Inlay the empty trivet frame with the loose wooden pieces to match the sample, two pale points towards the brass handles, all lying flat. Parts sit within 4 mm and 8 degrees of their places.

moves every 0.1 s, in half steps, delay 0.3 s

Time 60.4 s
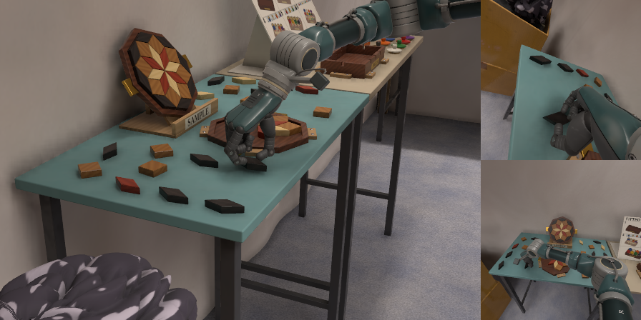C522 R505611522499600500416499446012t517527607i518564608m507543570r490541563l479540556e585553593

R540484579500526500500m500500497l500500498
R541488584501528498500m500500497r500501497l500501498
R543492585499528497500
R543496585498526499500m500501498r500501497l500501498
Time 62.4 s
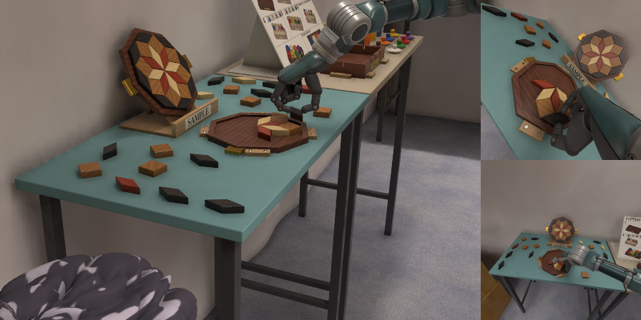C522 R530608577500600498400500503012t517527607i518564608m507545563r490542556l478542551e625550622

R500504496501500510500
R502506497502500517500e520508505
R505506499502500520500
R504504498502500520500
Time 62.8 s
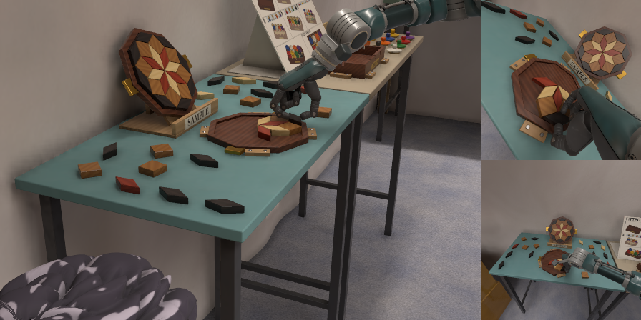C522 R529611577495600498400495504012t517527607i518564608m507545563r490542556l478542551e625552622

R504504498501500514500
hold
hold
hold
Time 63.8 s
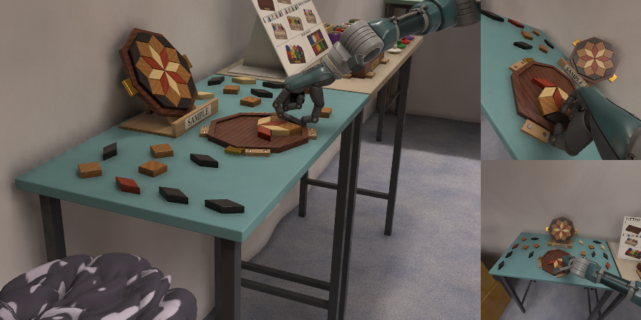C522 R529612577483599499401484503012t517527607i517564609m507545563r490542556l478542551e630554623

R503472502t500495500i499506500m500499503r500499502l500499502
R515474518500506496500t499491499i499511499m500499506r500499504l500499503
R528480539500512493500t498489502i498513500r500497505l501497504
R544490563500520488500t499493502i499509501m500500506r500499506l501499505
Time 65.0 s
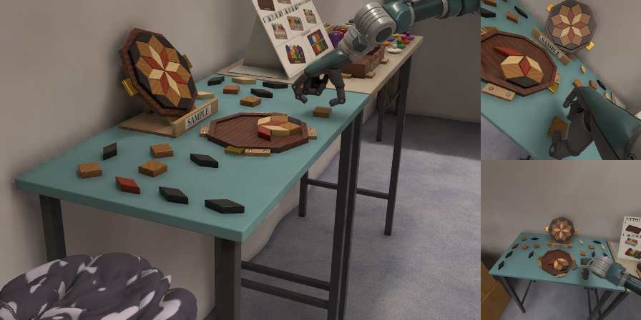C522 R546611602497600500404498528032t515515608i516579609m507543574r490540565l478539559e647547627

hold
hold
R503504495t501502498i500497498
R506510494t501505498i501495498
R506514494
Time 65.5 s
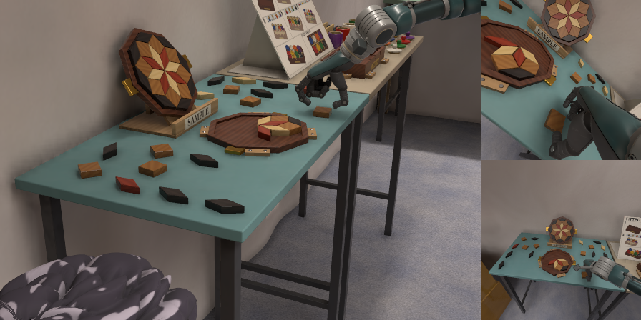C522 R547612604499600500404499529032t515515608i516579609m507543574r490541566l478539559e648547627

R504512498t501505500i501495500
R501508498t501504500i501495500
Ri500495500
Rt500502500i500495500
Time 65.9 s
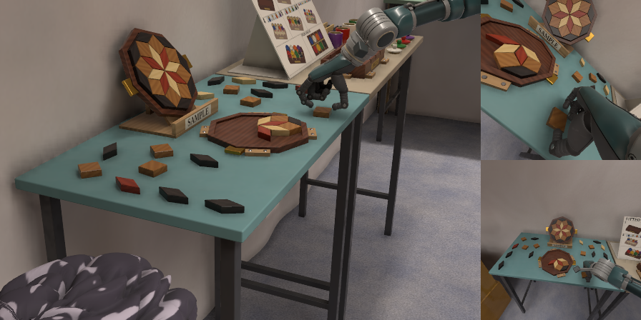C522 R548614603499600500404499529025t516519606i517575607m507543574r490541566l478539559e648548627

Ri500495500
Rt499499499i500498499
Rt500502499i501497498m500500498r500500498l501500498
Rt500505498i501495497m500500497r500500497
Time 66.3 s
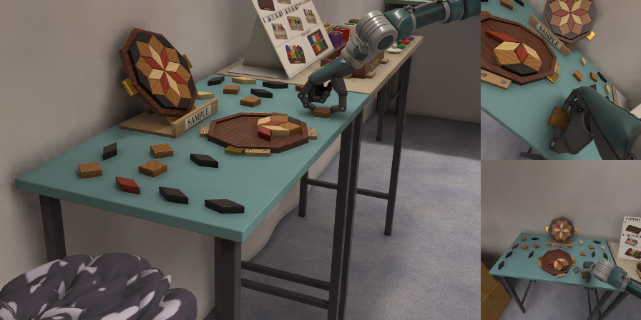C522 R548615603499600500404499529020t517522607i517570608m507543574r490541566l478539559e648549627

R501496498i501495498m500500497l501500497
R501476498t500506498i501493498m500500497r500500497
R499456495500498500500i501492498m500500497r500500497l501500498
R486456476500496500500m500500497l500500498
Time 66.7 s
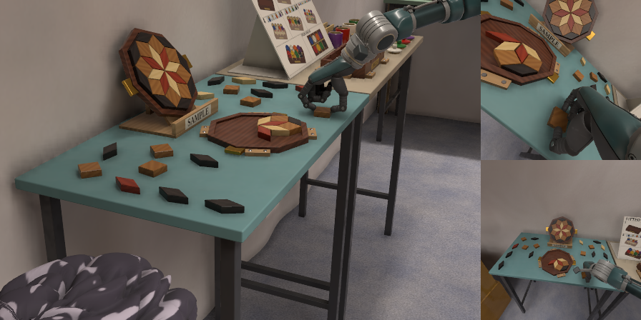C522 R548615603499600500404499529020t517522607i517570607m507543572r490541564l479539558e648548627

R474470453500492500500m500500497r500500497l500500498
R461480428501488498500e445502495
R450482415500486500500m500500497r500501497l500501498e427502490
R447486409498486499500e419502485
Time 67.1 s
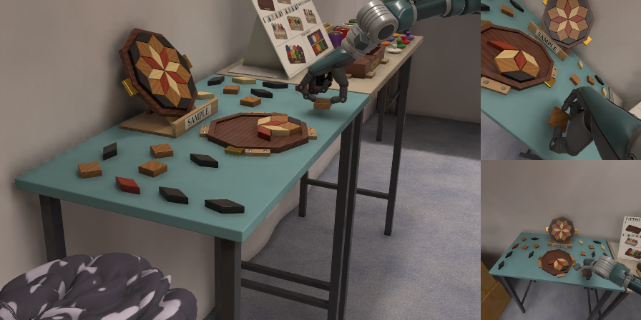C522 R546608601499600500404499527019t517522607i517570608m507543568r490540561l479539555e645547627

R448492407498486499500m500500497l500501498
R448496407500486500500m500501498r499501498
R447498409499486502500
R451502413499486502500
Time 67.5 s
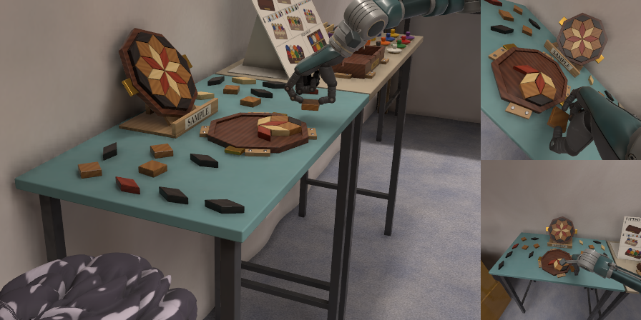C522 R536605583500600499402500518019t517522607i517570608m507543565r490541558l479540553e629548624

R456506421500486500500m500501499r500502499l500501499
R465510438500490500500e447506471
R476510454498492499500
R489506475
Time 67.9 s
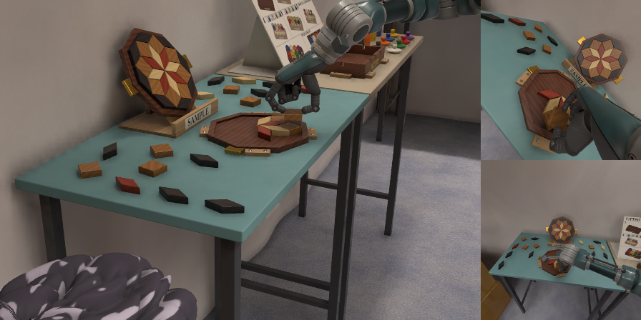C522 R525605565500600499400500507020t517522607i517570608m507544563r490542556l478541551e613551617

hold
R501498498
hold
R499500497
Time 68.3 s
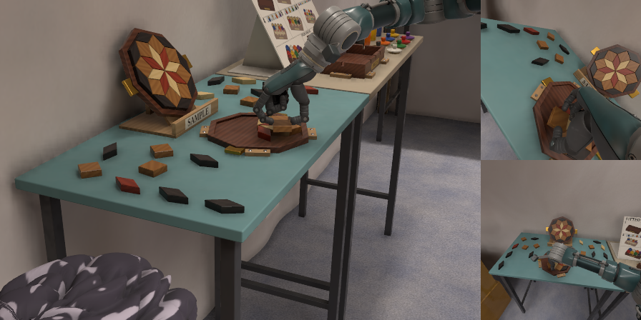C522 R521607557501600498400501503020t517522607i517570608m507545563r490543556l478542551e607552614

R499512497501502503500
R501524498
R501520503
R499510506
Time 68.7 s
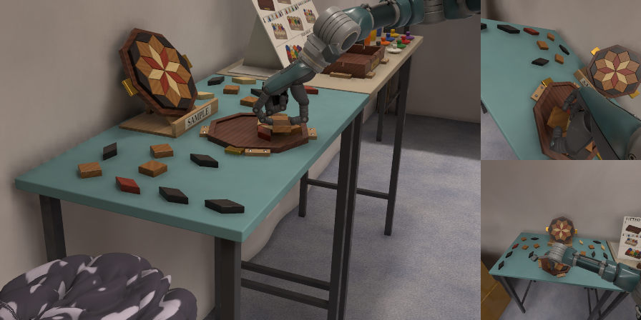C522 R521608557500600498400500503020t517522607i517570608m507545563r490543556l478542551e607552613

R500504504500500507500
R503506499502500513500
R504506498502500517500
R505506496502500517500
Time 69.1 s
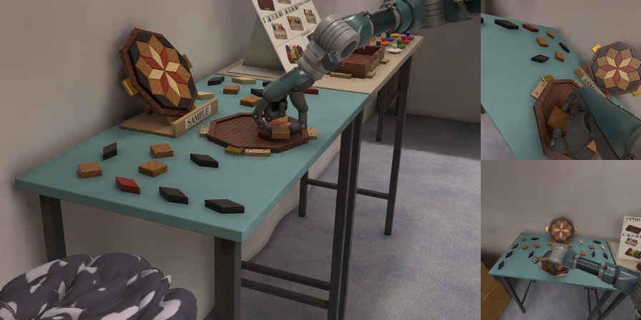C522 R520611558498600498400498503020t517522607i517570608m507545563r490543556l478542551e609554614

hold
hold
hold
hold
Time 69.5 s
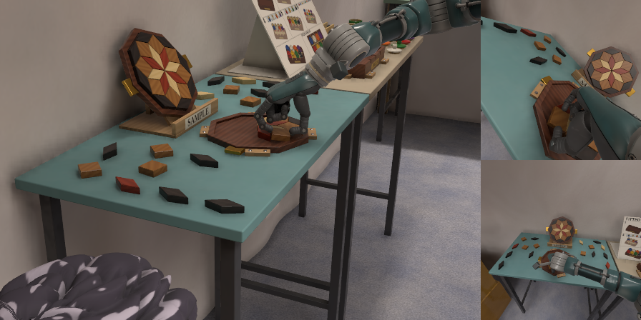C522 R521612558487599499401487504020t517522607i517570608m507545563r490543556l478542551e612558615

R501498498t500504499i501494498
R501496498t500501499i500498499
R501494498t500499500i500501500
R501492498t500498500i500502500
R501482498t500497500i500502500
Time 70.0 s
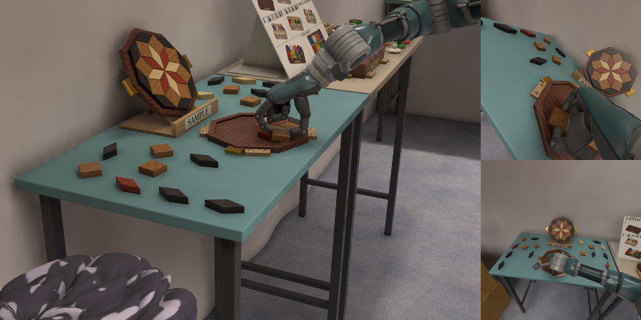C522 R521612558487599499401487504020t517522607i517570608m507545563r490543556l478542551e612558615

R500472493500498500500t499497500i499504500m500499504r500499502l500499501
R492476470500490500500t499499500m500499506r500498506l501498506e481482493
R482486443501482498500i500502499m500500506r500498504l500499504
R470490417502474497500m500500506r500497504l500499503
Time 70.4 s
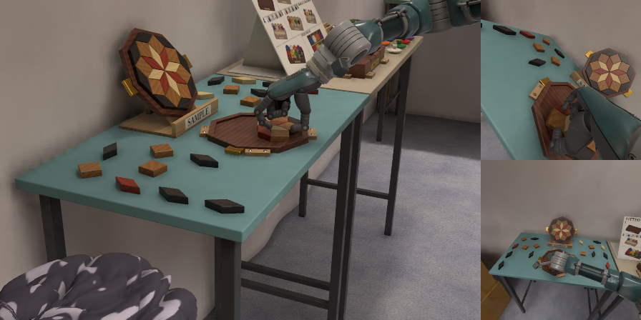C522 R520608558487599499401487503024t517519607i517572608m507545563r490543556l478542551e612556615

R464492400501468494500m500500505r500498504l501498503
R461496392500464496500m500499504
R461500392502464497500e430490441
R463502393502464497500m500500501r500500502l500500501e430488434
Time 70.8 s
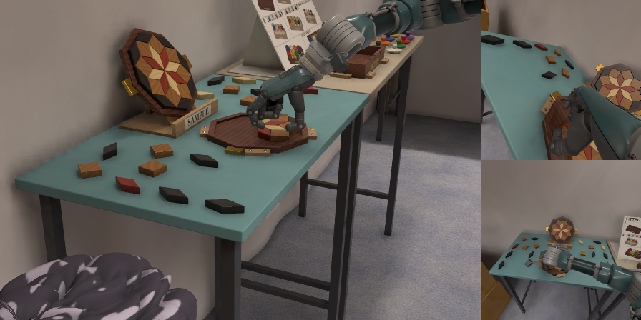C522 R515606543490600498402490486025t516519607i517574607m507544572r490540562l478539556e601554608

R463502393502464497500l500501501e435490429
R464504391502464497500r500501501e439496423
R461504392502464497500r500501501l500501501e440498412
R461508392504464498500e448500407
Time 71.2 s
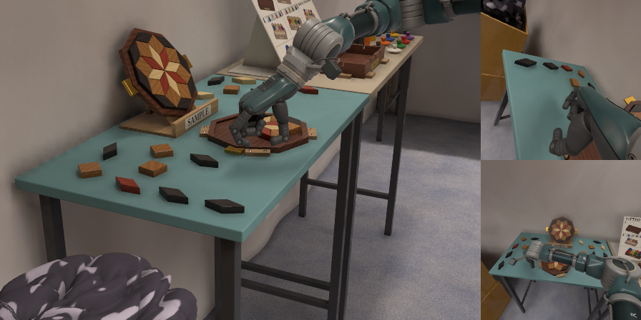C522 R507607520495600497409494460025t516519607i517574607m507544574r490539565l479538558e586552594

R463510393503464499500
R466514399503466499500
R469514410503470499500
R477512429503476499500
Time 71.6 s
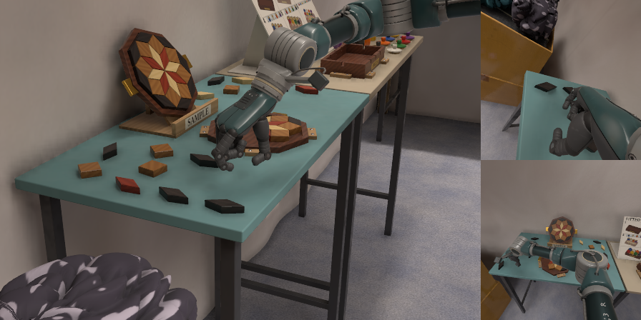C522 R498609495498600499424498435025t516519607i517574607m507544574r490540566l478539559e575552575

R485510447503482499500
R493506473
hold
R502500501499500502500
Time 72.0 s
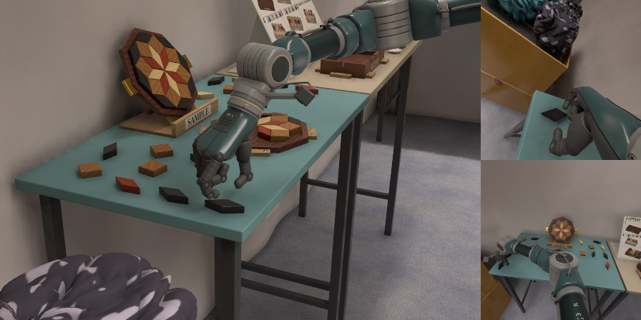C522 R494612481500600501436500423025t516519607i517574607m507544574r490540566l478539559e570555556

hold
hold
hold
hold
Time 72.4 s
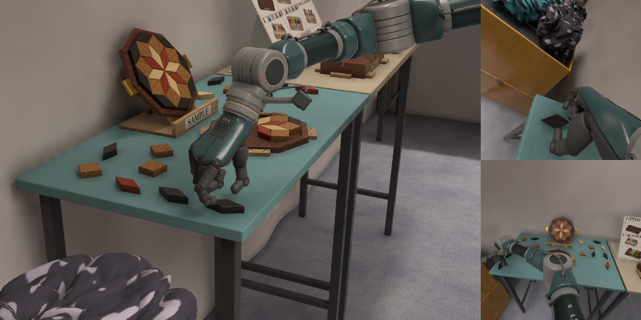C522 R494612481499600500436499423025t516519607i517574607m507544574r490540566l478539559e570555554

R503500502
hold
R502500501
hold
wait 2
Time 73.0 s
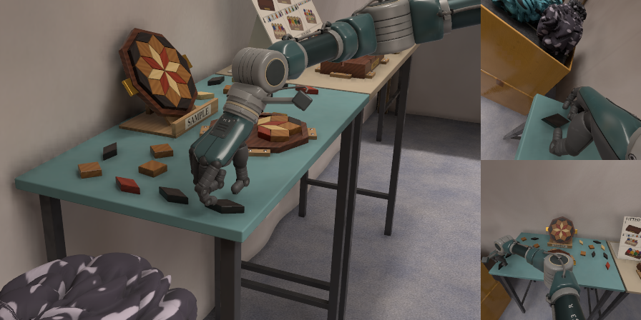C522 R494612481499600500436499423025t516519607i517574607m507544574r490540566l478539559e570555554

R502506501t501505499i500495500
R501514503500502500500
R502516501
R502510501t501503500i501495500
Rt500502500
Rt500502500i500495500
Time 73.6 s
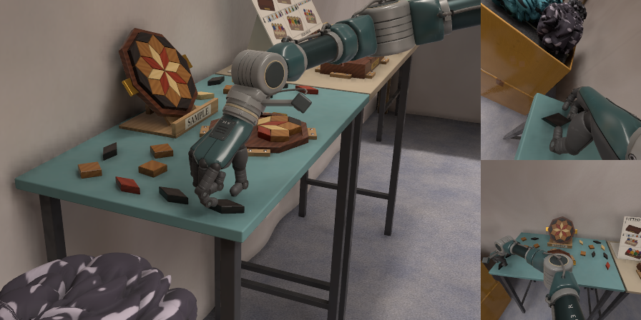C522 R493614481499600500435500424018t517524606i517570607m507544574r490540566l478539559e570557554

Rt500502500i500495500
Rt500503500i500495500
Ri500498500
R503500499t500501499i500498499
